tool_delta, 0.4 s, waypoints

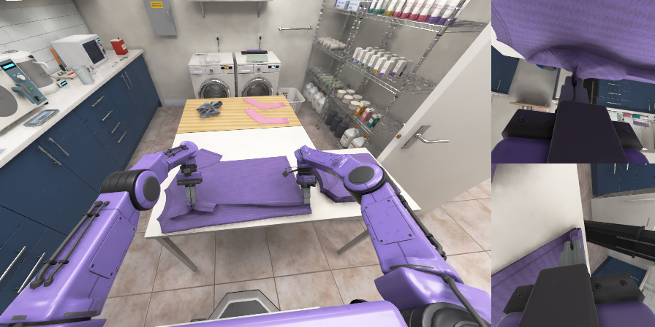R 277 665 390, 7 74 -67, 7 -67 -74, 4. L -231 622 366, 7 74 -67, 99 0 10, 6. Base. Camera 1526, 0 73 68, 100 0 0

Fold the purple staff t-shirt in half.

R500500500500500500497 L527500499500513500501 B500500500
